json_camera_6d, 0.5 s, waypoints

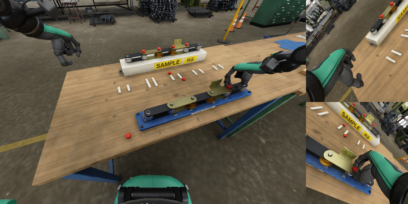R 360 -76 471, 1 64 77, -34 -72 60, 12, tips 15 34 123, 24 62 125, 6 60 123, -10 41 56, -22 42 51. L -308 -162 406, 0 64 77, -1 77 -64, 30, tips 16 -16 107, 16 -77 107, 6 -44 74, -10 -40 66, -22 -39 60. Base. Head 0 40. Camera 391, 0 -64 -77
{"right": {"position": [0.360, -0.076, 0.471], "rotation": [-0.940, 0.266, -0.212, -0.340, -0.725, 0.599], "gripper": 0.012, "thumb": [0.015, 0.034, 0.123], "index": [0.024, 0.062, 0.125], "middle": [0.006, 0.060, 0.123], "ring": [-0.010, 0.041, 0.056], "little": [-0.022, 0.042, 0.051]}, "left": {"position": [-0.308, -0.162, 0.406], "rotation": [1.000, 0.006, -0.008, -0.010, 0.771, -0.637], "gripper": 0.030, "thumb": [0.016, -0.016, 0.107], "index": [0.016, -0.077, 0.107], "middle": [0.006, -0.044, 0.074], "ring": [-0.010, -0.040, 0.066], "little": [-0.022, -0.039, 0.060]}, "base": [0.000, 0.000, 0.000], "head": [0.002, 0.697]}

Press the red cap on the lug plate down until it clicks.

{"right": {"position": [0.359, -0.078, 0.470], "rotation": [-0.941, 0.261, -0.214, -0.337, -0.730, 0.594], "gripper": 0.013, "thumb": [0.015, 0.032, 0.123], "index": [0.024, 0.062, 0.125], "middle": [0.006, 0.060, 0.124], "ring": [-0.010, 0.043, 0.056], "little": [-0.021, 0.042, 0.051]}, "left": {"position": [-0.308, -0.162, 0.406], "rotation": [1.000, 0.006, -0.008, -0.010, 0.771, -0.637], "gripper": 0.031, "thumb": [0.016, -0.015, 0.107], "index": [0.016, -0.078, 0.107], "middle": [0.006, -0.044, 0.074], "ring": [-0.010, -0.040, 0.066], "little": [-0.021, -0.039, 0.060]}, "base": [0.000, 0.000, 0.001], "head": [0.001, 0.697]}
